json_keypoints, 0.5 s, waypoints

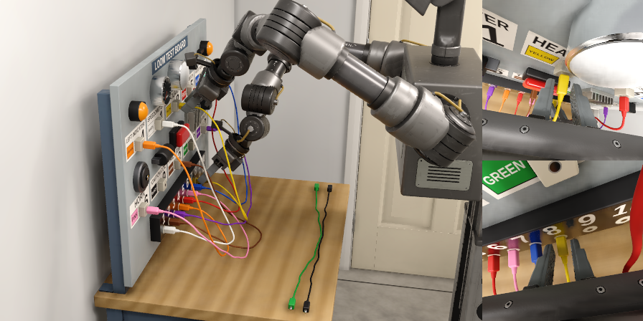R 653 -101 99, 67 11 -73, -3 -98 -18, 24. L 665 8 352, 66 -28 -70, -3 -94 35, 24. Base. Camera 254 1610 890, 16 -91 -39, -99 -17 0
{"right": {"points": [572.2, -115.0, 187.0, 653.3, -79.9, 102.9, 652.1, -123.0, 95.1]}, "left": {"points": [585.1, 41.0, 435.8, 664.0, -12.8, 359.9, 665.3, 28.3, 344.8]}, "base": [0.0, 0.0, 0.000]}

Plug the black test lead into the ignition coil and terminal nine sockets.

{"right": {"points": [432.6, -133.5, 304.2, 502.7, -97.2, 211.2, 501.1, -140.3, 203.5]}, "left": {"points": [413.8, 77.2, 468.7, 493.4, 26.1, 391.7, 493.5, 67.3, 376.9]}, "base": [0.1, 0.0, 0.000]}
